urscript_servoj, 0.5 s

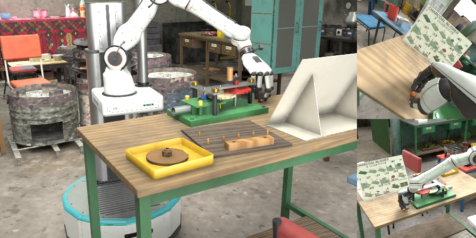R joints -64 30 93 -60 52 73, 438 558 4, 0 -1 -100, 99 14 0, 23, tips 21 44 177, 34 88 178, 9 89 178, -14 57 94, -31 56 84. Torso joints 405. Base. Camera 1936 -417 440, -89 34 -29, 36 93 -1
servoj([-1.1246, 0.5215, 1.6297, -1.0419, 0.9079, 1.2668])
rq_move(213)
set_thumb([0.021, 0.044, 0.177])
set_index([0.034, 0.088, 0.178])
set_middle([0.009, 0.089, 0.178])
set_ring([-0.014, 0.057, 0.094])
set_little([-0.031, 0.056, 0.084])
set_torso([0.405])
set_base([0.000, 0.000, 0.0000])

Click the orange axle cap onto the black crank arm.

servoj([-1.1242, 0.5302, 1.6359, -1.0506, 0.8946, 1.2879])
rq_move(255)
set_thumb([0.021, 0.049, 0.177])
set_index([0.034, 0.080, 0.179])
set_middle([0.009, 0.078, 0.178])
set_little([-0.030, 0.056, 0.084])
set_base([0.000, 0.000, 0.0001])
